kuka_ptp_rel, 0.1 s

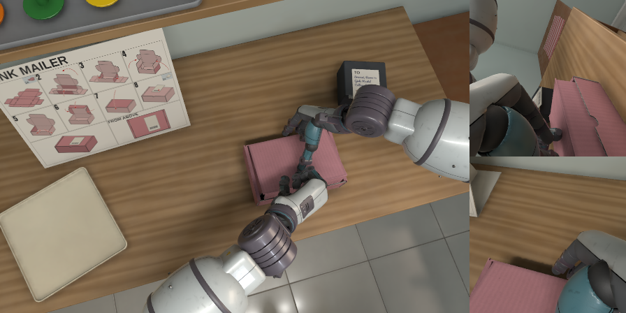R joints 125 33 -100 82 98 -59 65, 849 -23 95, -37 46 -81, 89 -7 -45, 75, tips 22 -6 153, 21 126 154, 9 54 93. L joints 111 47 -80 115 63 -42 -22, 763 22 152, 63 -4 -78, -7 99 -10, 2, tips 22 -42 153, 24 -75 155, 9 -54 92. Torso joints 384. Camera 619 225 1007, 26 -10 -96, -29 -96 2

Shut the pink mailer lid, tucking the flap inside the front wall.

R: PTP_REL {A1 -0.13, A2 -0.03, A3 -0.04, A4 -0.05, A5 -0.02, A6 0.08, A7 -0.03}
R: GRIP(73.8)
L: PTP_REL {A1 0.40, A2 -0.03, A3 -0.78, A4 -0.21, A5 0.05, A6 0.54, A7 0.09}
L: GRIP(2.7)
SET_torso({t1 1.1})
